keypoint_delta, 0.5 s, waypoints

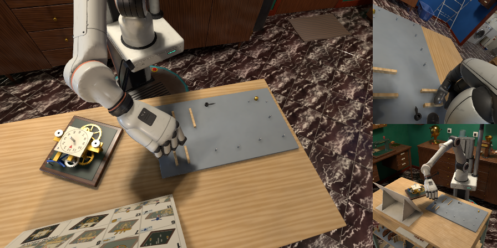R -45 596 266, 7 100 -3, 92 -8 -38, 8, tips 24 46 155, 25 88 156, 9 62 105, -14 57 94, -31 55 85. Base. Camera 661, 4 87 49, 100 -5 0

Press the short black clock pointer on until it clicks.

R503519500504500498496501502t500500500i500499500m500500501r500500500l500500501
